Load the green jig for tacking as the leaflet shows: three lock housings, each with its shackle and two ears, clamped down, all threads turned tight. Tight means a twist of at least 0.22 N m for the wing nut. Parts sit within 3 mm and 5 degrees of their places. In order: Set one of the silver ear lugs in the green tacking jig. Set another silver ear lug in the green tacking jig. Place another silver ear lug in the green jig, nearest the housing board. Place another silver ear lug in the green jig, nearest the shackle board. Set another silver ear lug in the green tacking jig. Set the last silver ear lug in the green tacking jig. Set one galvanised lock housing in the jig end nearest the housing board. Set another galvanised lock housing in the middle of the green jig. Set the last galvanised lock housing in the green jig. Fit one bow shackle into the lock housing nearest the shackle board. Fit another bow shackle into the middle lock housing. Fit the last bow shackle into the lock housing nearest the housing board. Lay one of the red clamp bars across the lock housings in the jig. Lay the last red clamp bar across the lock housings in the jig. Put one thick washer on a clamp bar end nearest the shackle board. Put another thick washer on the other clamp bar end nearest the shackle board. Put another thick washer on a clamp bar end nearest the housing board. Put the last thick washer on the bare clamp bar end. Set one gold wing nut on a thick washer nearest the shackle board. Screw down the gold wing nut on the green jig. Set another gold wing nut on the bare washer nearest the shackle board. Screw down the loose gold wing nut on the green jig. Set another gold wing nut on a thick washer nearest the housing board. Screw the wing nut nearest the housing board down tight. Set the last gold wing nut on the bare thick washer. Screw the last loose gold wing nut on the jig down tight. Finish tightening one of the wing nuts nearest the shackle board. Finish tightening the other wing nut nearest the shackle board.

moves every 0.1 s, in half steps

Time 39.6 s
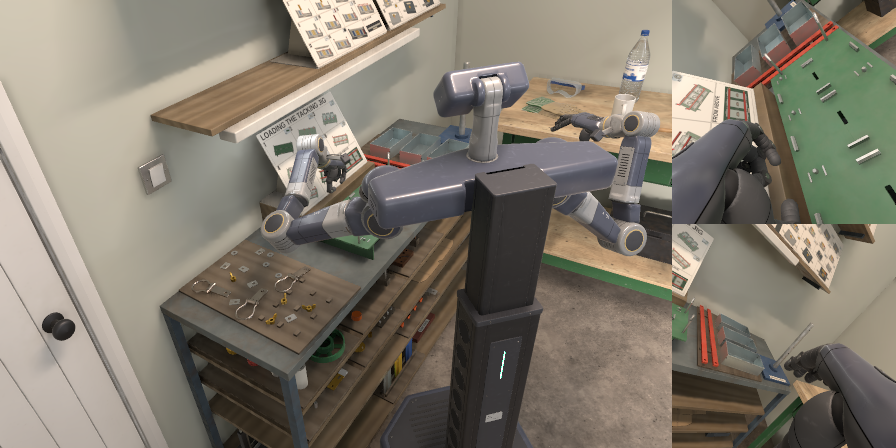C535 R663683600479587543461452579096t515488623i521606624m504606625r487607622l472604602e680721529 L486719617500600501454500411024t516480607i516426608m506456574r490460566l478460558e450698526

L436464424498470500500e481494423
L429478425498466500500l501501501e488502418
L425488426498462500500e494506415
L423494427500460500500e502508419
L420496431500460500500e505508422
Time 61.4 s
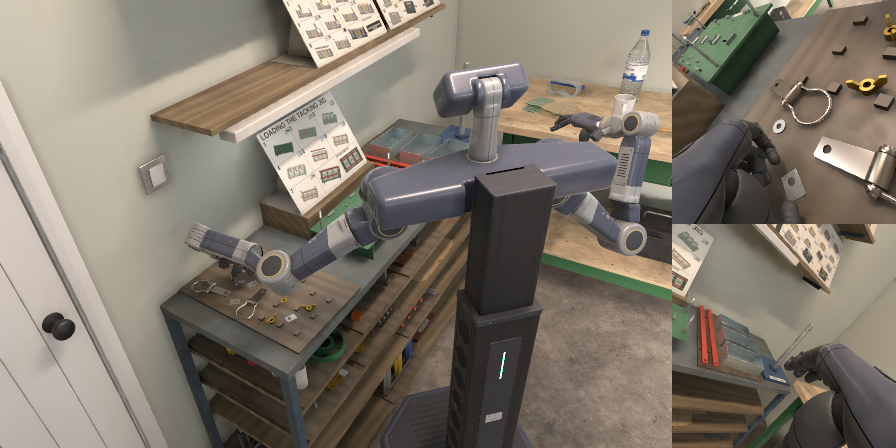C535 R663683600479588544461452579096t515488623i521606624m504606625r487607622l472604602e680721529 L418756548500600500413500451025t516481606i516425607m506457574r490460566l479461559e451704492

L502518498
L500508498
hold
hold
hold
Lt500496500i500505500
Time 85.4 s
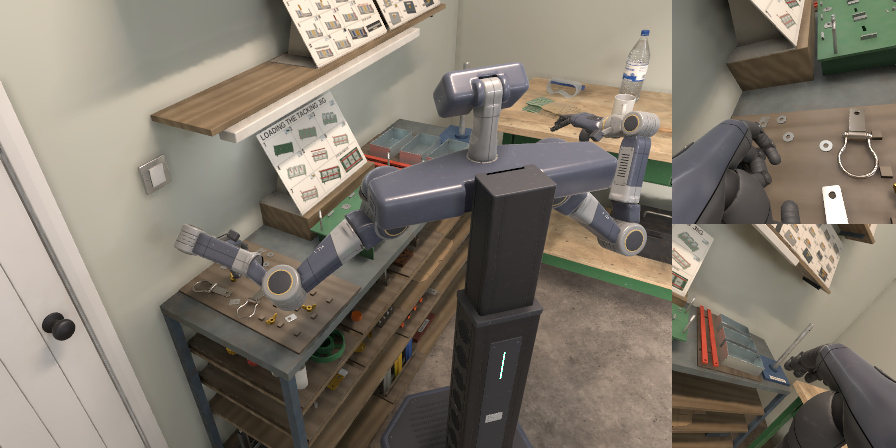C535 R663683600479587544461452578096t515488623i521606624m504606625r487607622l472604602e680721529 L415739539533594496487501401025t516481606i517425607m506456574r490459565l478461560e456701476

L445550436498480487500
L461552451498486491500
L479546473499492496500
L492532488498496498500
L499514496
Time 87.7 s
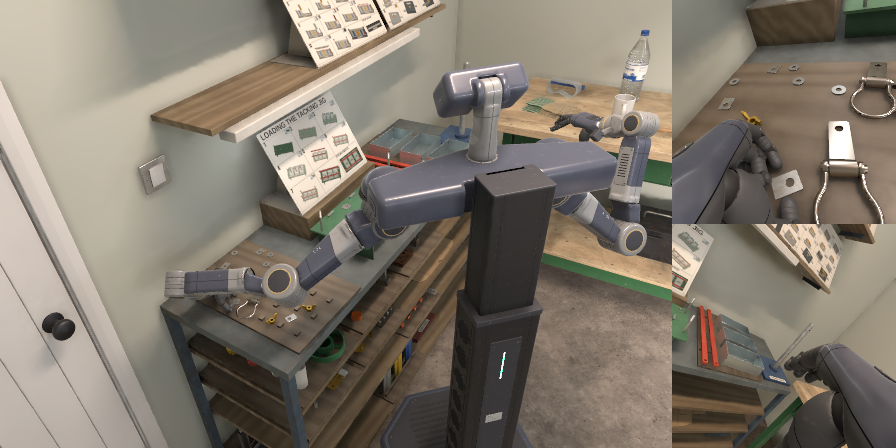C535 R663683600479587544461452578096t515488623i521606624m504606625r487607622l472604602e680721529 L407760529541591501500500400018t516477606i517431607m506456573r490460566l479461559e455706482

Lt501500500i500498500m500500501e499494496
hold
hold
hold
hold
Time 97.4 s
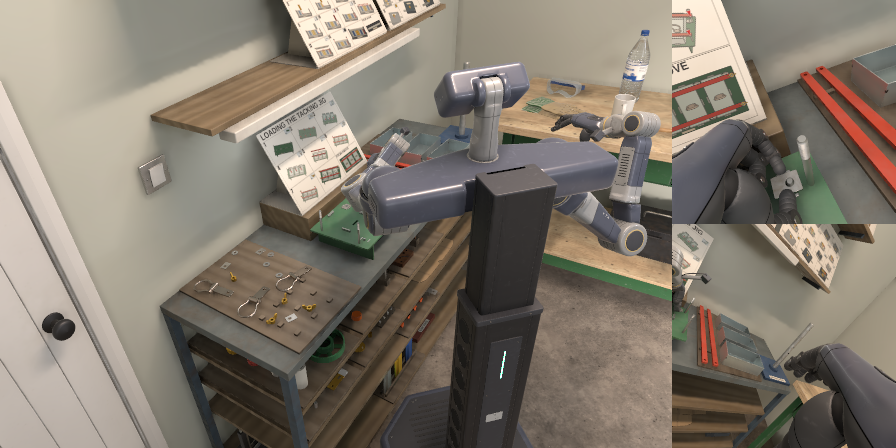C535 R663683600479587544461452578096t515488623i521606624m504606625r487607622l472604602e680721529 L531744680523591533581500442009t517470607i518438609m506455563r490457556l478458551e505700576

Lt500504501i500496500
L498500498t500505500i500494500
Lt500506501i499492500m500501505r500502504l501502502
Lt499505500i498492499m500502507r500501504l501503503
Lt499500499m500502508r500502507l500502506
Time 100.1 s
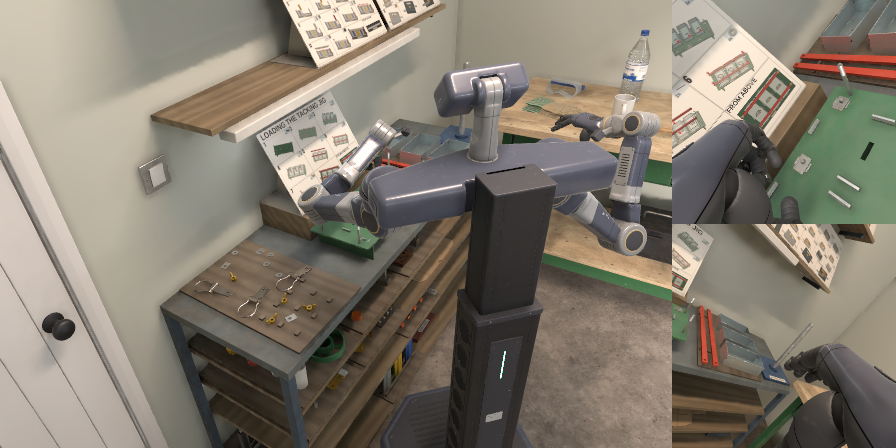C535 R663683600479587544461452578096t515488623i521606624m504606625r487607622l472604602e680721529 L518720635505600503542501409020t517477607i517429608m506457574r490459566l479461559e472700560

L481498423494516509500
L483500440495510505500
L488502457
L494500476
hold
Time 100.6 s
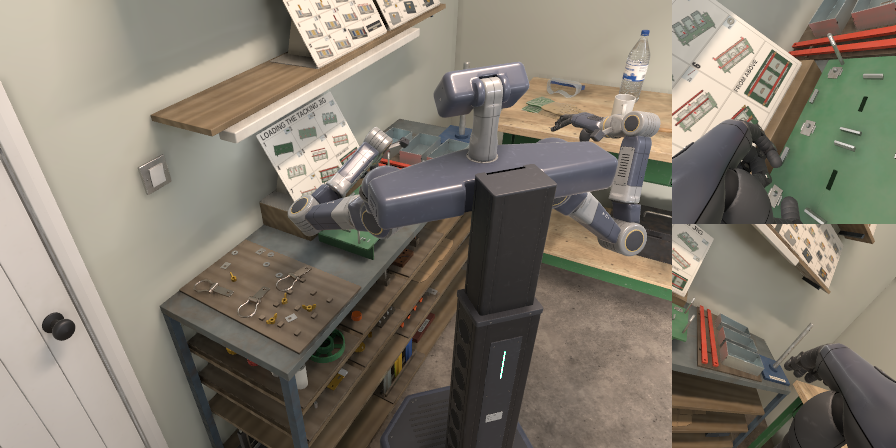C535 R663683600479587544461452578096t515488623i521606624m504606625r487607622l472604602e680721529 L514720621500600500534500406020t517477607i517429608m506457574r490459566l479461559e467703553

L498500498
L498500498
hold
B500501506
B500502516
B499503528
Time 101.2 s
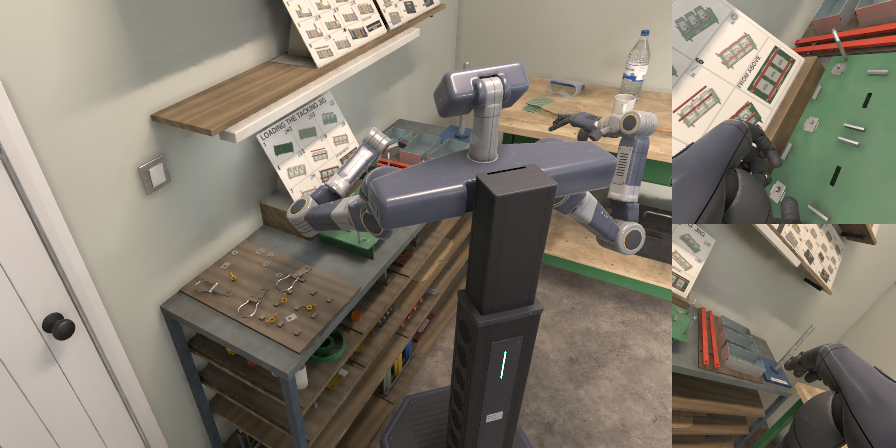C535 R662683601478587543461451578096t515488623i521606624m504606625r487607622l472604602e679721531 L513720620500600500535500406020t517477607i517429608m506457574r490459566l479461559e465703551

B499505539
B499506549
B499507558
B499508565
B498509571
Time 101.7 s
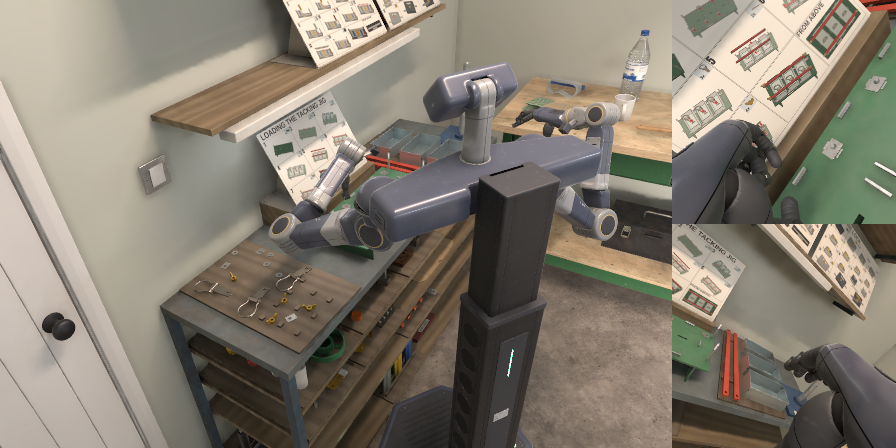C535 R639683614471587539447452570096t515488623i521606624m504606625r487607622l472604602e668721549 L489720606500600500551500414020t517477607i517429608m506457574r490459566l479461559e454703527

B498510575
B498510578
B498510578
B498509577
B498509574
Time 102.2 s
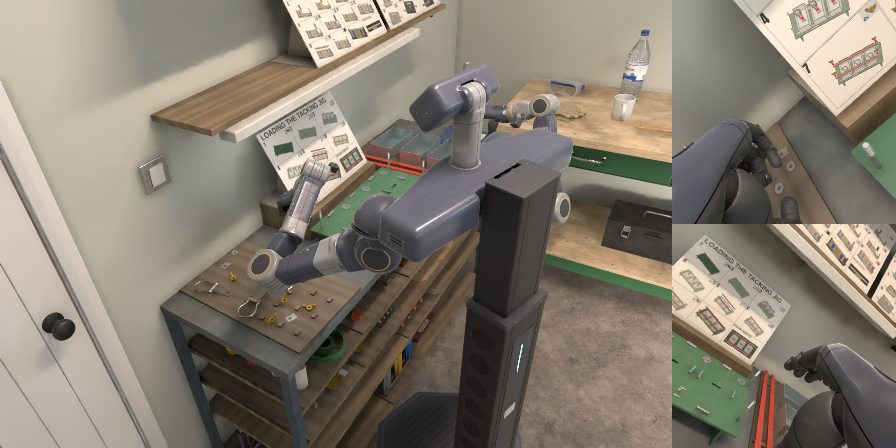C535 R594683625460588528428452550096t515488623i521606624m504606625r487607622l472604602e644721571 L454720572500600500576500435020t517477607i517429608m506457574r490459566l479461559e446703489

B498508569
B499508563
B499507555
B499506546
B499504536
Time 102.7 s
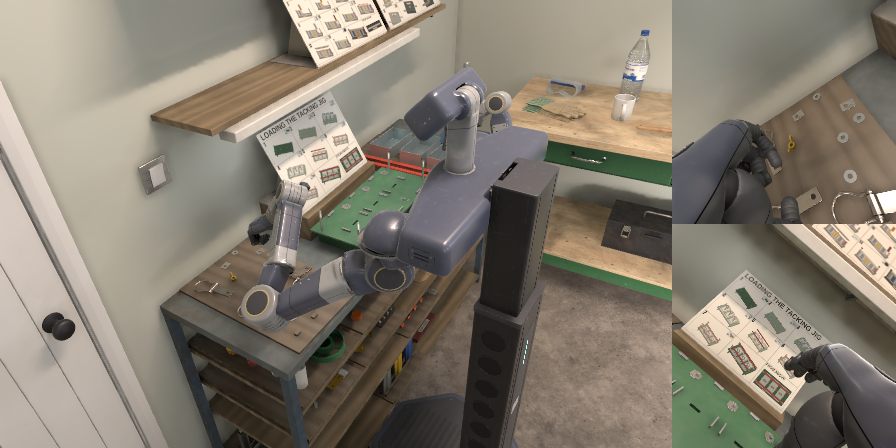C535 R563683625455588519419452534096t515488623i521606624m504606625r487607622l472604602e622721583 L438720543500600500588500452020t517477607i517429608m506457574r490459566l479461559e447703458

B500503525
B500502513
hold
hold
hold
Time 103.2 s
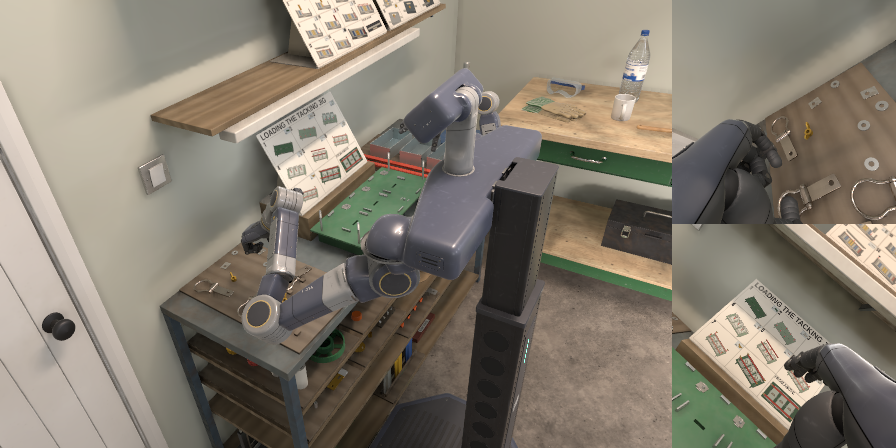C535 R554683624454588516417452528096t515488623i521606624m504606625r487607622l472604602e617721585 L434720534500600500591500458020t517477607i517429608m506457574r490459566l479461559e448703452

hold
hold
L505510487502502499500
L512524475502506499500
L519540461505514497500
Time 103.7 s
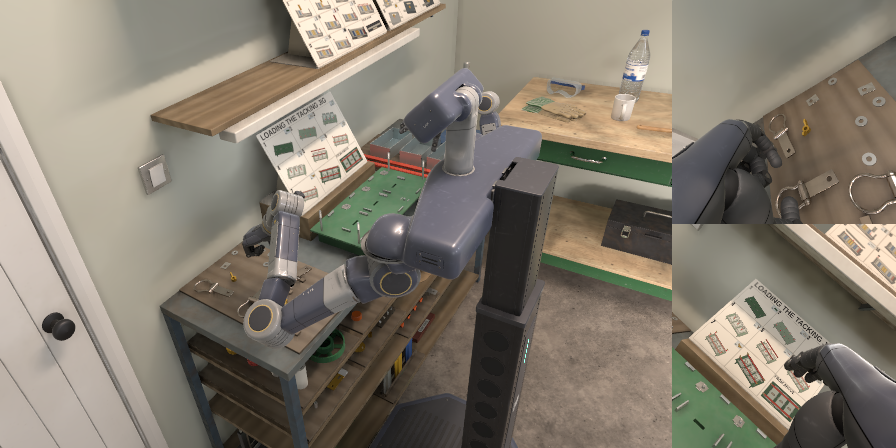C535 R554683624454587516417452529096t515488623i521606624m504606625r487607622l472604602e617721585 L435723532501600501590499456020t517477607i517429608m506457574r490459566l479461559e450705449

L523550451509524496500
L526556446512534492500
L526558446514542488500e578558402
L526558446515544487500e586550409
L526558446514542488500
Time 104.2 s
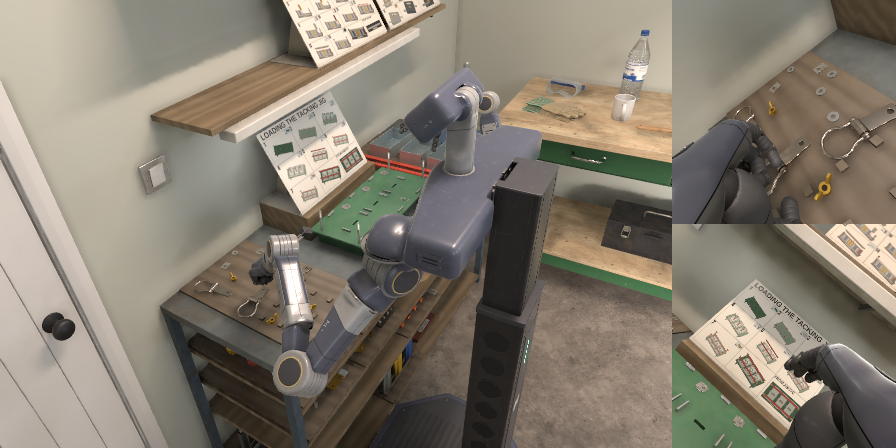C535 R554683624454587516417452528096t515488623i521606624m504606625r487607622l472604602e617721585 L442738519511599510571499429020t517477607i517429608m506457574r490459566l479461559e468721425

L525556447509536489500
L523554451508530490500
L519542461506520494500
L514530471502510496500
L509516484
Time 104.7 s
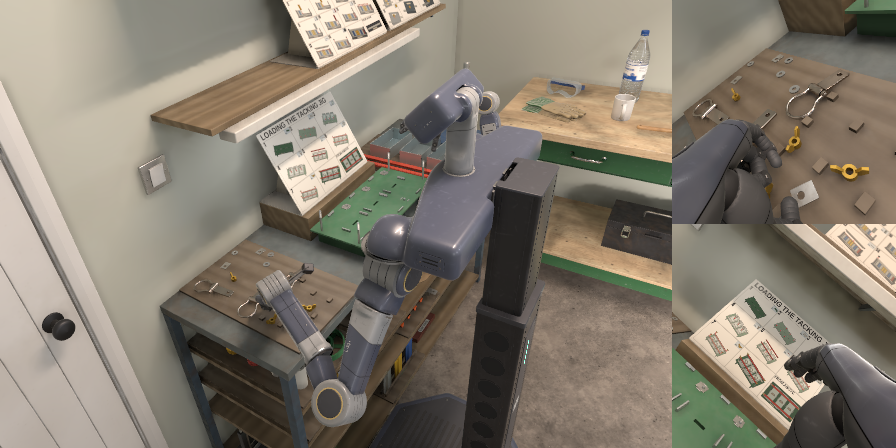C535 R554683624454587516417452528096t515488623i521606624m504606625r487607622l472604602e617721586 L448750508521597513553500415020t517477607i517429608m506457574r490459566l479461559e486728415

hold
hold
hold
L503510501
L504520502
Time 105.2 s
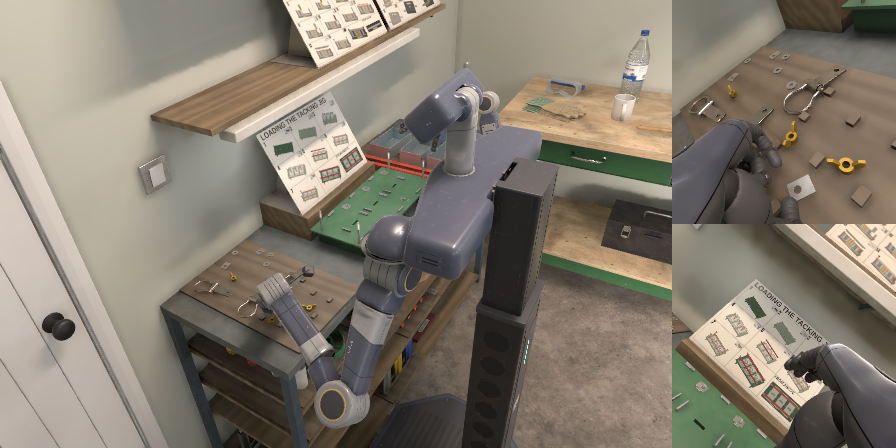C535 R554683624454587516417452528096t515488623i521606624m504606625r487607622l472604602e617721586 L448752507521597513552500415020t517477607i517429608m506457574r490459566l479461559e487729415

L504530502
L501534502e514506500
L500528500
L502518499
hold
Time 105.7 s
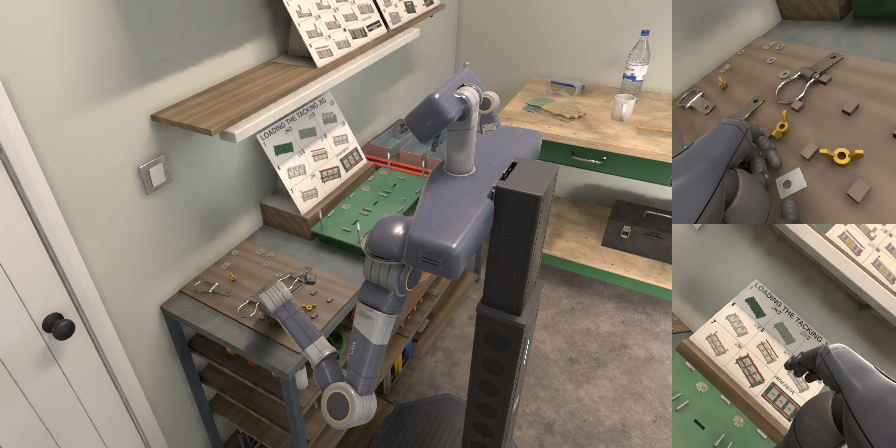C535 R554683624454587516417452528096t515488623i521606624m504606625r487607622l472604602e617721585 L449759508521597513552500415020t517477607i517429608m506457574r490459566l479461559e490731415

L502506496498500501500
L501506497
hold
Lr500501500
Ll500499501
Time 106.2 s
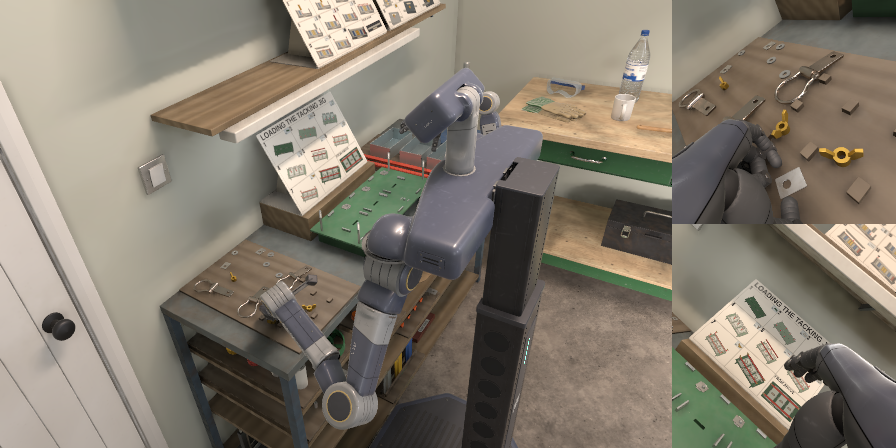C535 R555683624454587516417452528096t515488623i521606624m504606625r487607622l472604602e617721585 L449759508519597512552500415020t517477607i517429608m506457574r490460566l479461559e490731415

hold
hold
hold
Lt501495500i501506500
hold
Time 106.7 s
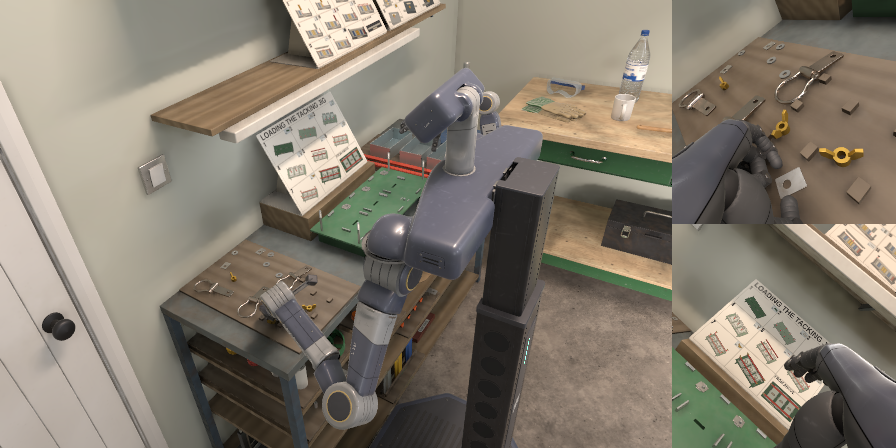C535 R555683624454587516417452528096t515488623i521606624m504606625r487607622l472604602e617721585 L449759508519597512552500415016t517475607i517432608m506457574r490460566l479460560e490731415

Li501506500l500500499
Lt500498500i501506500
Li501506500
Lt500498500i501506500r500499500
Lt500497500i500506500
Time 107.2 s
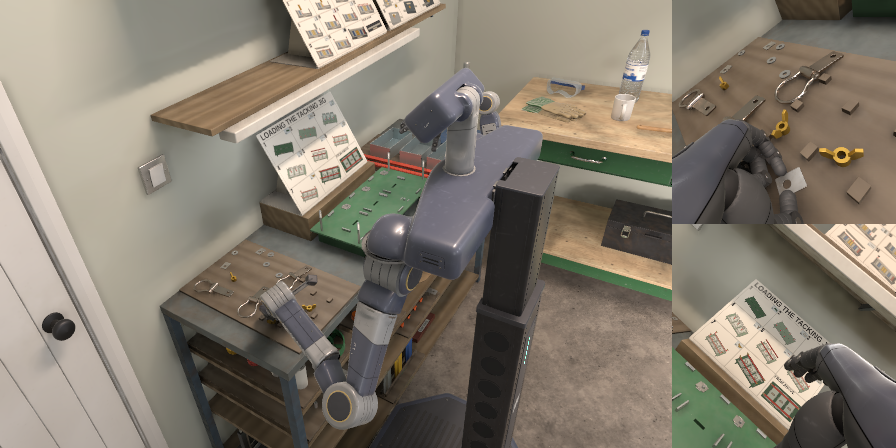C535 R555683624454587516417452528096t515488623i521606624m504606625r487607622l472604602e617721585 L449759508519597512552500415007t518471607i519441608m506457574r490460566l479460559e490731415

Lt500496500i500506500
Lt500496500i500506500
Lt500496499i501506499
Lt500496500
Lt500496500
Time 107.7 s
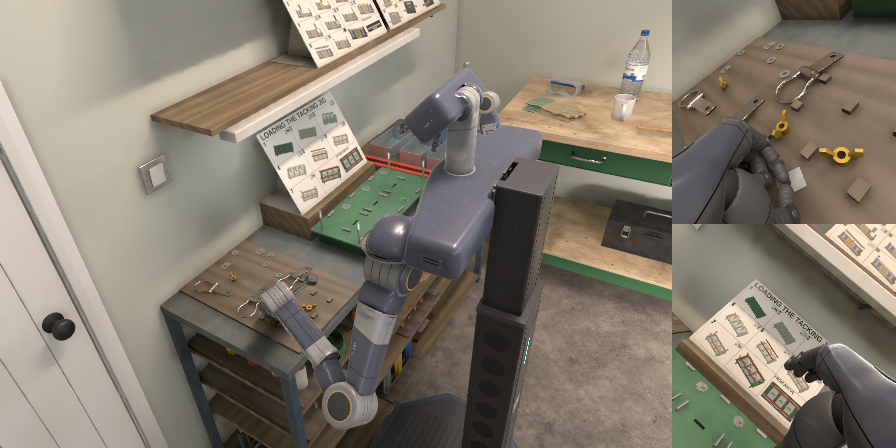C535 R555683624454587516417452528096t515488623i521606624m504606625r487607622l472604602e617721585 L449759508519597512552500415000t518465606i519448608m506457574r490460565l479460559e490731415

L501502497t500496500
L501496497t500496500
L501486497t500495500
L502474499t500495500
L504462499t500498499i500502499
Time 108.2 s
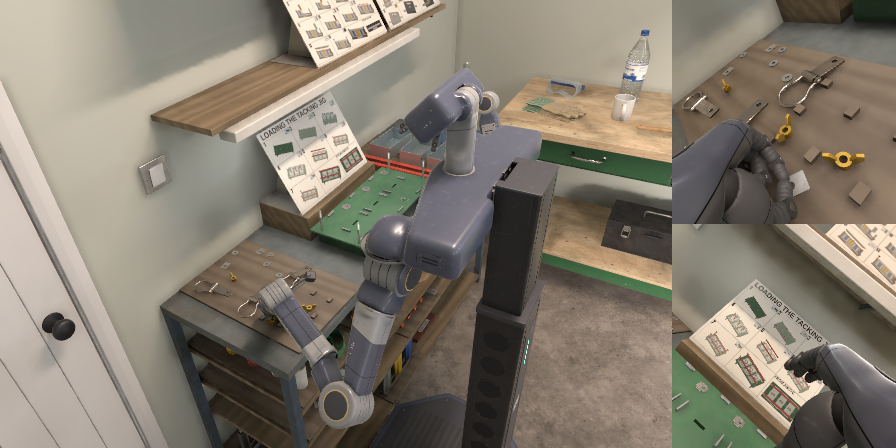C535 R554683624454588516417452528096t515488623i521606624m504606625r487607622l472604602e617721585 L449756508520597512553500415000t517460607i519448608m506457574r490459566l479460559e489730415

L507442500t500498498i500503498m500500498r500500498l500500499
L509424503500498500500m500500497r500500497l500500498
L521412513500496500500m500500497r500500497l500500497
L533408521500494500500m500500497r500500497e437464511
L547414531500492500500m500500497r500499498l501500498e432460521
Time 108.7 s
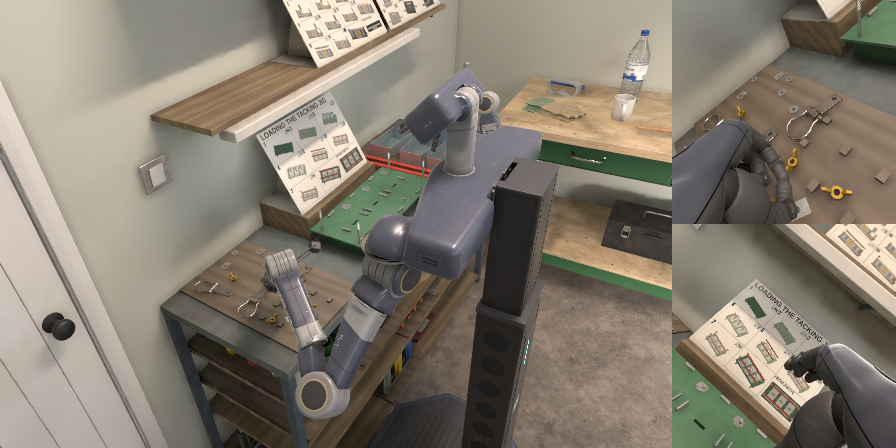C535 R554683624454587516417452528096t515488623i521606624m504606625r487607622l472604602e617721585 L454734512519597513556500417000t517460607i519449608m506456570r490460562l478460556e477723416

L561424541502492499500e431462537
L571440551502492499500r500499499
L577456557500490500500
L580470562500490500500
L581478566502490499500
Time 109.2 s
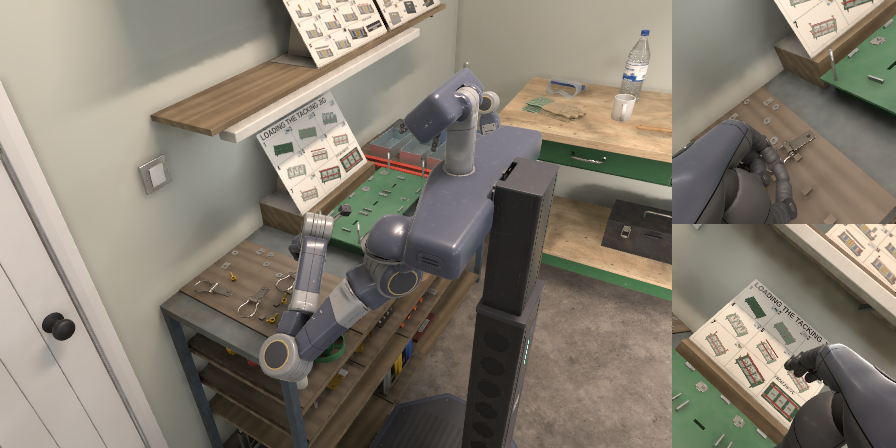C535 R554683624454587516417452528096t515488623i521606624m504606625r487607622l472604602e617721585 L474721527518597514562500422000t517460607i519449608m506456569r490459561l479460555e458714434

L580486569501488497500t501499499e452466626
L580492572500488500500i501502499e465464637
L576496574500488500500e485470643
L574498578502488499500e503474640
L571500580502488499500e520476634
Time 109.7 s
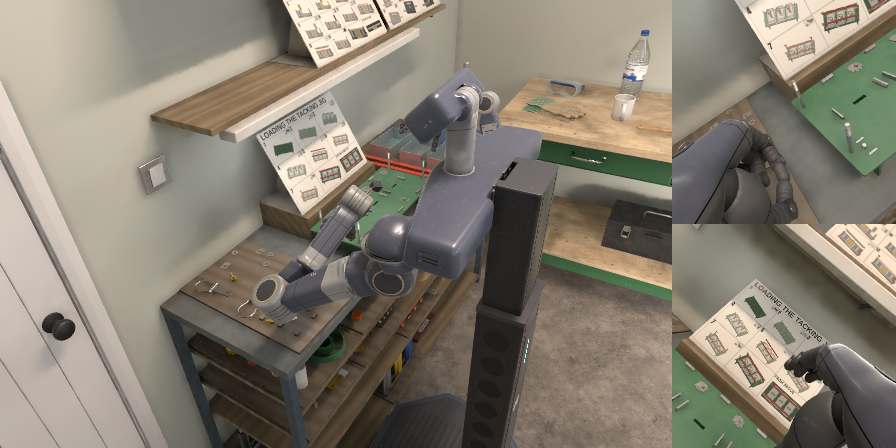C535 R554684624454588516417452529096t515488623i521606624m504606625r487607622l472604602e617721585 L494719548517597517571500429000t518461606i520449608m506456569r490459561l479460555e451705471

L569500581500488500500e532476626
L565500582500490500500e543478614
L561502584502490499500e551480601
L558504586503490501500e556482590
L556506587503490501500e559482581
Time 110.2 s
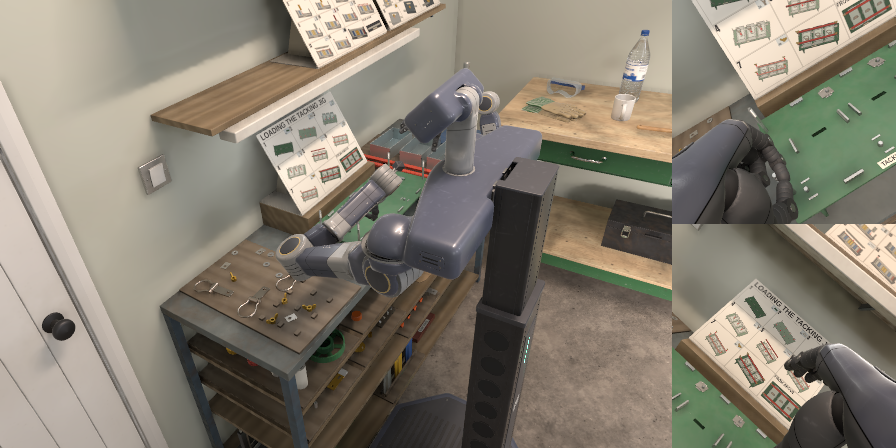C535 R555683624454588516417452529096t515488623i521606624m504606625r487607622l472604602e617721585 L511720572515597518578500437000t518461606i520449608m506456569r490459561l479460555e463699501

L553512590502492499500e562482571
L550518589500492500500e564486563
L545526588501494502500e566490555
L540538581503494501500e562498542
L531554564e549508527
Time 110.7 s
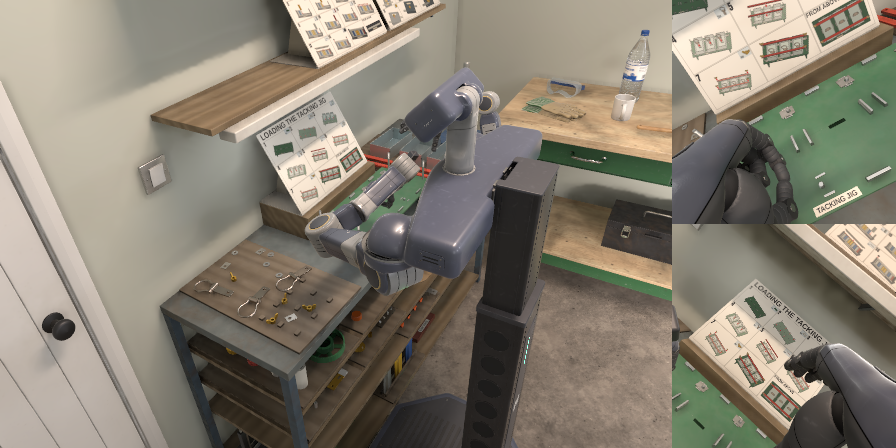C535 R555683624454587516417452529096t515488623i521606624m504606625r487607622l472604602e617721585 L523728596513597519582500443000t518461606i520449608m506456569r490459561l479460555e481696518

L519564543502498499500e536518514
L507558522
L502542506
L501522497
hold
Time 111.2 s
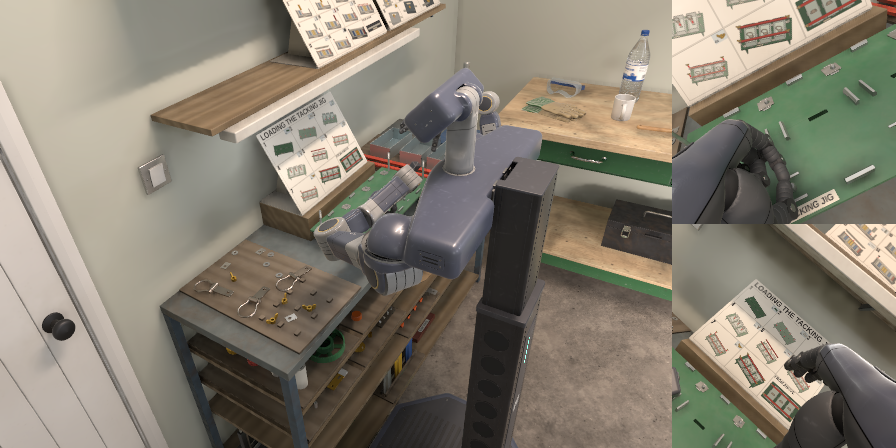C535 R554683624454587516417452528096t515488623i521606624m504606625r487607622l472604602e617721585 L525739601514597519582500443000t518461606i520449608m506456569r490459561l479460555e486700519

hold
L499496496
L496482493t500501502i499498502
L491466487t500514512i497483513m500500502r500500502l500500502
L480454470t495531517i495466517m500500505r500500503l500501503
L468448449497498499500t498533514i497464513m500500505e460484484
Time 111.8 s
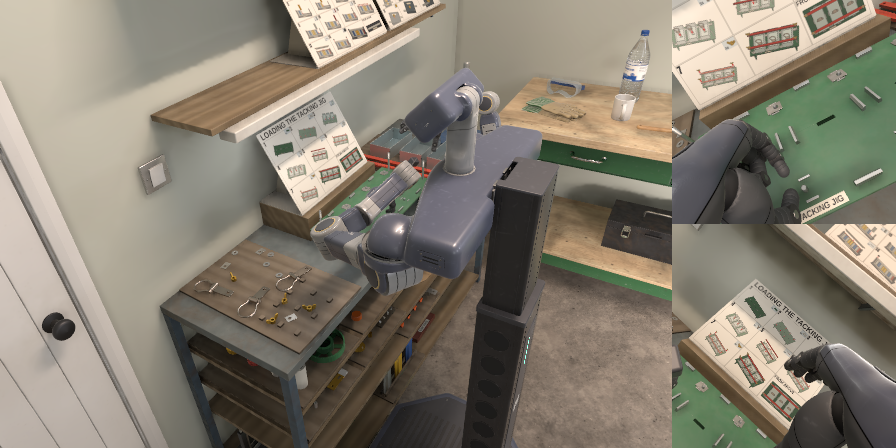C535 R555683624454587516417452529096t515488623i521606624m504606625r487607622l472604602e617721585 L523733598514597520582500443015t517475618i517432621m506457571r490459563l479461557e483699518

L456450431496496501500t499524506i498476504r500500502l500500502e448486472
L446458420494496502500t500511501r500500502e447496464
L443468415493496500500l500500501e447502456
L442478414492494498500r500501501e449506453
L443484411490494499500e448504448
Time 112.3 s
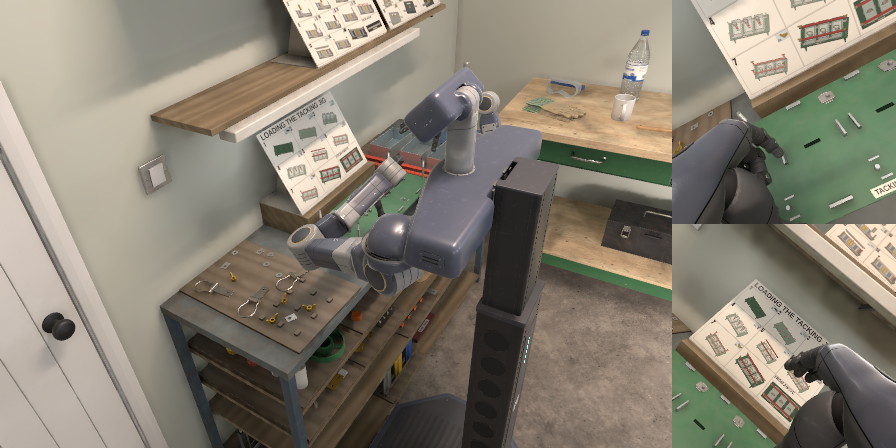C535 R554683624454587516417452528096t515488623i521606624m504606625r487607622l472604602e617721585 L509723577513598515585497447051t515498624i515408625m506456574r490459565l479461559e468698507

L441488409490494499500r500501501e440480444
L440490410490492499500e433454436
L440494410490492499500e431440426
L440500410489492498500e437432417
L440504410489492498500e447430410
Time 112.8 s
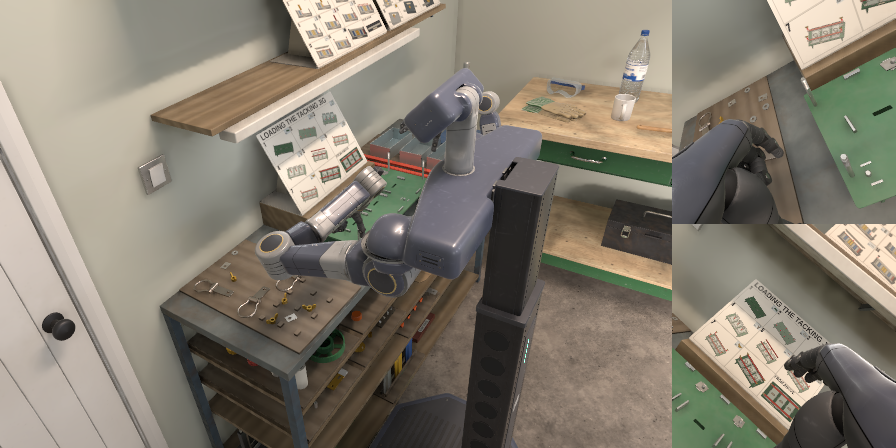C535 R554683624454587516417452528096t515488623i521606624m504606625r487607622l472604602e617721585 L492721554513599508588492453051t515498624i515408625m506456574r490460566l479461559e451687488

L440504410489492498500e456426402
L440508410489492498500e466428395
L441514412489492498500e478458392
L442518414489494498500e487492391
L442522414492494498500e498508386
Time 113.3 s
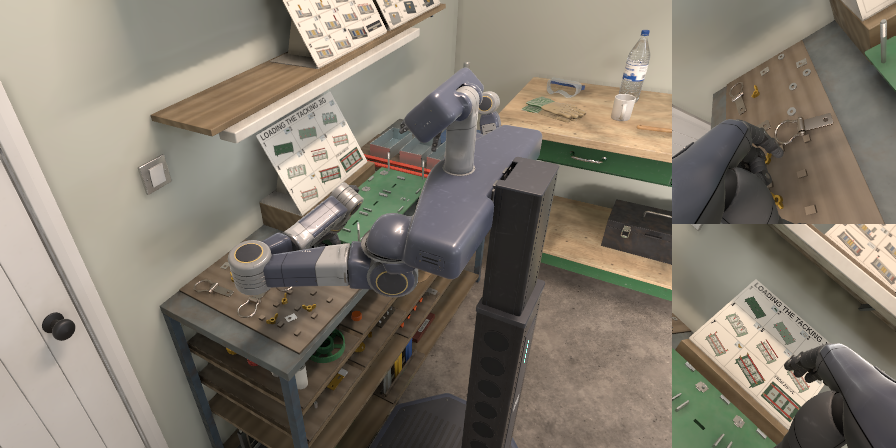C535 R555683624454587516417451528096t515488623i521606624m504606625r487607622l472604602e617721585 L478724532514599501591487460051t515498624i515408625m506456574r490460566l479461559e443674459

L442528414492494498500e507514385
L444536417494494499500e518518384
L448544422494496499500e526520388
L458554434494496499500e529532411
L468562449e530544434
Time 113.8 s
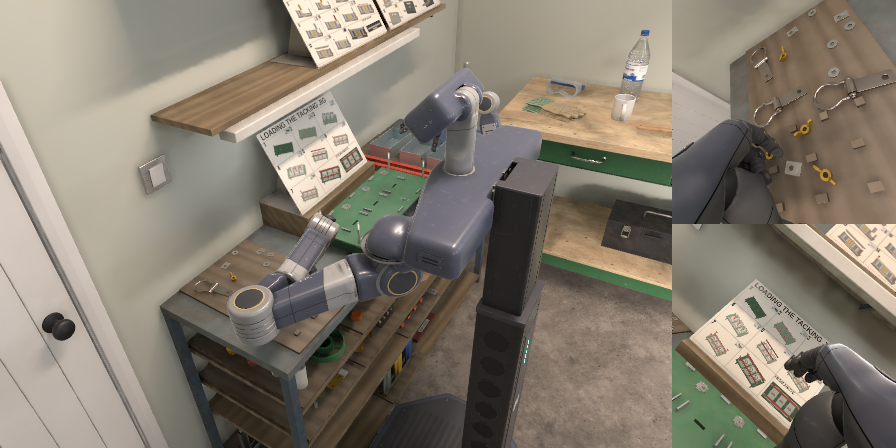C535 R554683624454587516417452528096t515488623i521606624m504606625r487607622l472604602e617721585 L462736509517598495592483466051t515498624i515408625m506456574r490460566l479461559e448680429

L480554470e522530461
L491542487e512520485
L497522495
L501506497
hold
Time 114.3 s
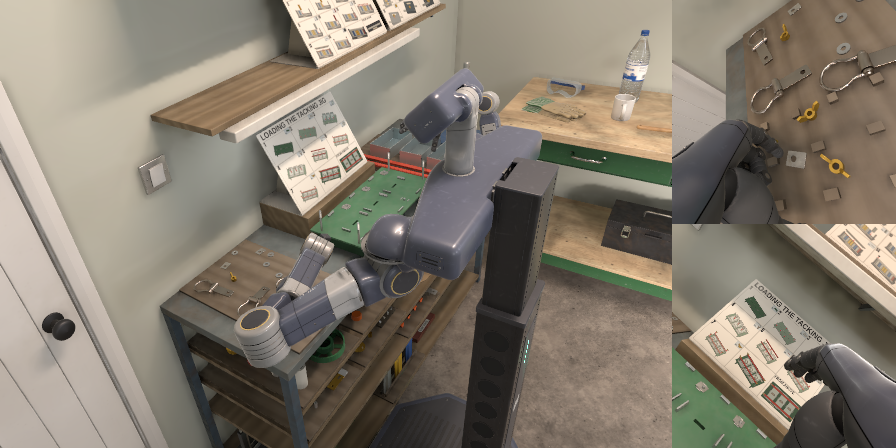C535 R554683624454587516417452528096t515488623i521606624m504606625r487607622l472604602e617721585 L459745505517598494592483466051t515498624i515408625m506456574r490460566l479461559e451685423

hold
hold
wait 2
L501500502
hold
hold
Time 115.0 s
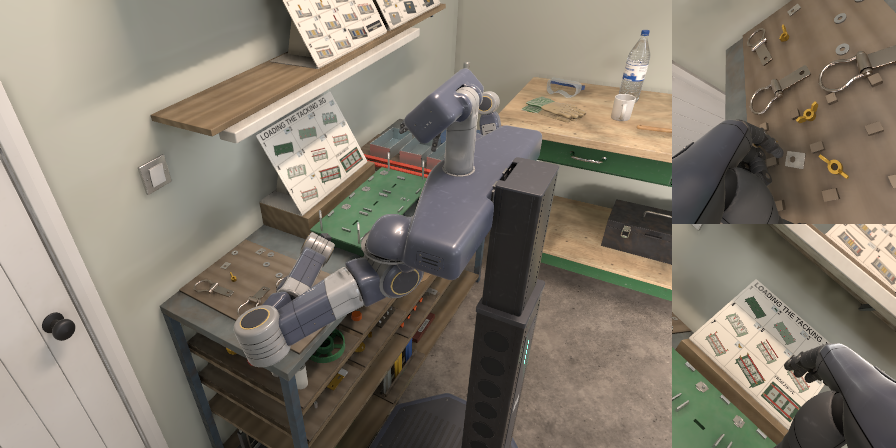C535 R554683624454587516417452528096t515488623i521606624m504606625r487607622l472604602e617721585 L459745505516598494593483466051t515498624i515408625m506456574r490460566l479461559e451685424

L501498497
hold
L502504496
L502516496
L503526498
L502534496
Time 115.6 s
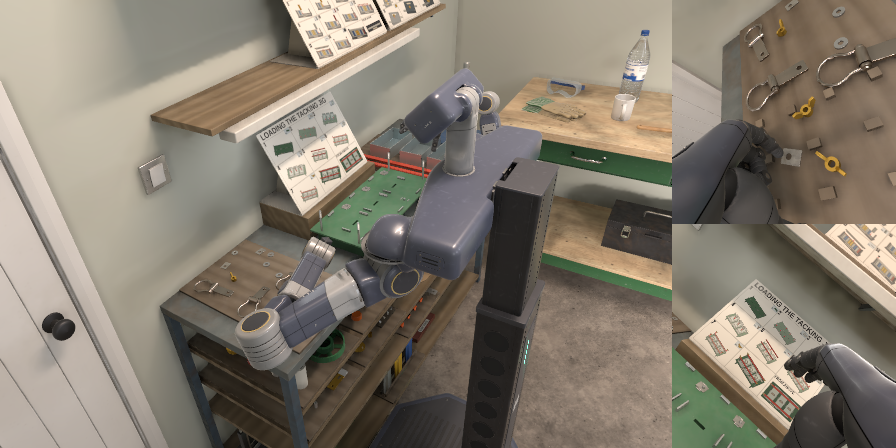C535 R554683624454587516417452528096t515488623i521606624m504606625r487607622l472604602e617721585 L459749505516598494593483466051t515498624i515408625m506456574r490460566l479461559e451687423

L501532497
L501522497
L502512499
hold
hold
hold
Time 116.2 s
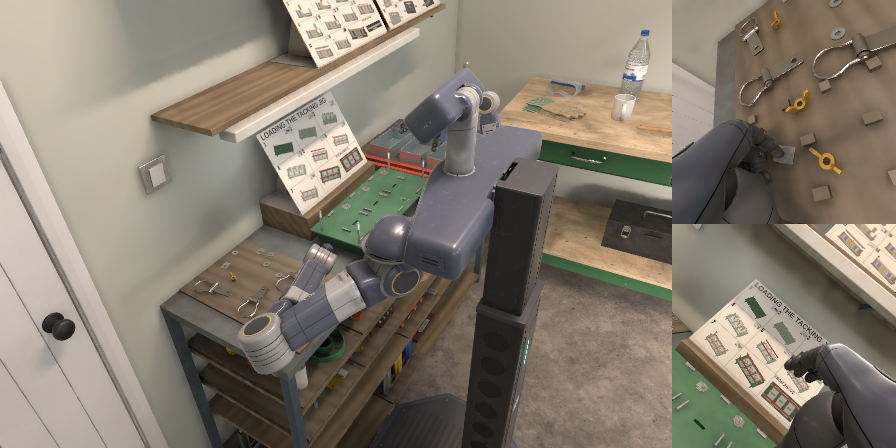C535 R555683624454587516417452528096t515488623i521606624m504606625r487607622l472604602e617721585 L459753505516599494593483466051t515498624i515408625m506456574r490460566l479461559e452690423

L509502489i501500501
L518502481e505494489
L524502474
L527500472i500502500
L529500471
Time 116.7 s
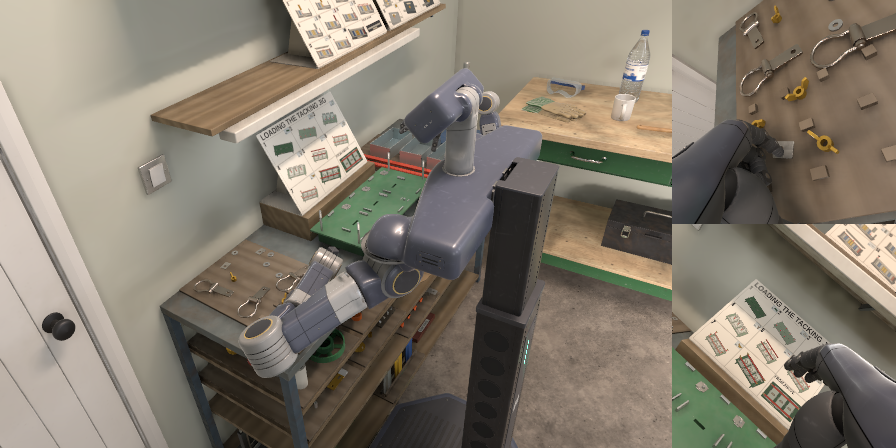C535 R554683624454587516417452528096t515488623i521606624m504606625r487607622l472604602e617721585 L464753500516599495593483466052t515498624i515407626m506456574r490460566l479461559e454689420

L527500472i500502500
L525500476
L521500481
L511500488
L506500494
